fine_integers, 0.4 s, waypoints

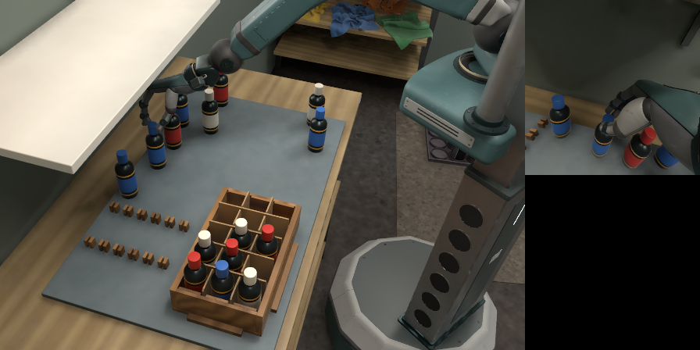R 480 640 944, -11 50 -86, 91 40 12, 20, tips 16 30 125, 21 64 126, 5 65 125. Base. Camera -409 1058 1690, 55 -47 -69, -62 -78 4
48046,63960,94385,-14460,-23046,-5326,1960,1555,2964,12495,2149,6362,12603,450,6486,12544,0,0,0

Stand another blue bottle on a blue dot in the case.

48140,63970,93398,-14429,-23039,-5338,222,1580,3711,12285,2075,5660,12458,449,6186,12467,-5,1,4
